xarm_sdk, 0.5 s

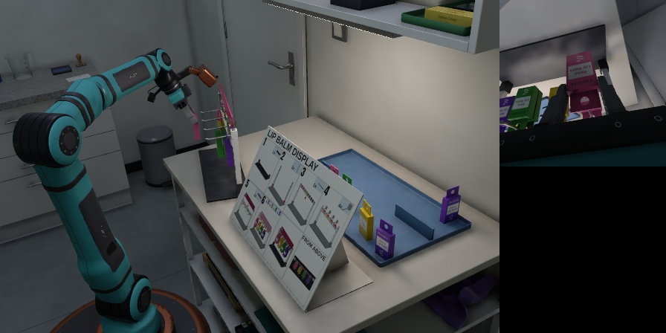R 497 244 176, 38 -17 -91, 42 91 0, 45. Base. Camera -151 -1142 809, 46 74 -49, 82 -56 -8
arm.set_servo_cartesian([497.4, 244.0, 175.5, 179.9, 24.9, 155.3])
arm.set_gripper_position(348)
base.move(0.0, 0.0, 0.0)

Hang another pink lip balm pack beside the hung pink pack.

arm.set_servo_cartesian([542.6, 224.2, 172.5, 179.9, 24.9, 155.3])
arm.set_gripper_position(335)
